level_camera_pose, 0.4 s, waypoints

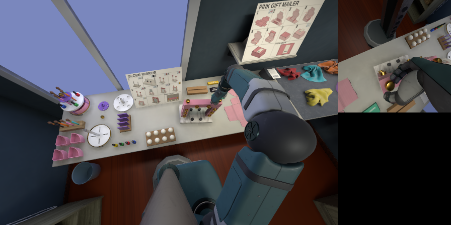R 322 622 355, 53 80 30, -70 60 -39, 33, tips 15 23 124, 23 71 126, 6 71 126. Base. Head 80 67. Camera 913, 0 92 39, 100 0 0
R581656339553580530430560461033t500500500i500500500m500500500 B500500500 E500500

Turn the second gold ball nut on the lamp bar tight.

R581658338526580555466560428033
